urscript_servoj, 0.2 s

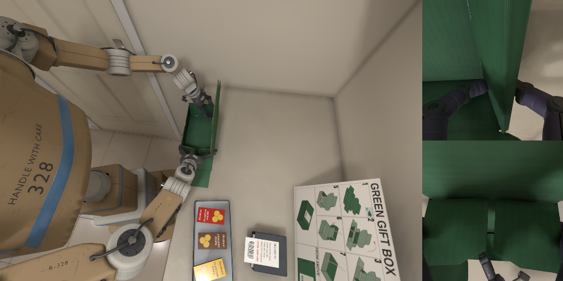R joints 60 -2 -112 52 -9 2 -19, 436 108 871, 24 70 -67, -95 32 -1, 126, tips 0 -82 142, 0 79 143. L joints 35 26 -27 66 -52 -44 -36, 530 287 879, 43 -15 -89, 31 95 -1, 18, tips 0 22 145, 0 -12 142. Torso joints 637. Base. Camera 475 -223 1670, 3 41 -91, 99 -16 -4
servoj([1.0423, -0.0430, -1.9602, 0.9143, -0.1630, 0.0317, -0.3356]) # right
rq_move(0) # right
set_thumb([0.000, -0.082, 0.142]) # right
set_index([0.000, 0.079, 0.143]) # right
servoj([0.6066, 0.4523, -0.4737, 1.1503, -0.9066, -0.7706, -0.6260]) # left
rq_move(219) # left
set_thumb([0.000, 0.022, 0.145]) # left
set_index([0.000, -0.012, 0.142]) # left
set_torso([0.637])
set_base([0.000, 0.000, 0.0000])

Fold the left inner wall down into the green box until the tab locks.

servoj([1.0411, -0.0501, -1.9591, 0.8991, -0.1667, 0.0451, -0.3315]) # right
set_thumb([0.000, -0.066, 0.148]) # right
set_index([0.000, 0.055, 0.151]) # right
servoj([0.5348, 0.4843, -0.4805, 1.2209, -0.8101, -0.7296, -0.6463]) # left
rq_move(255) # left
set_thumb([0.000, 0.000, 0.136]) # left
set_index([0.000, 0.003, 0.136]) # left
set_base([0.000, 0.000, -0.0001])
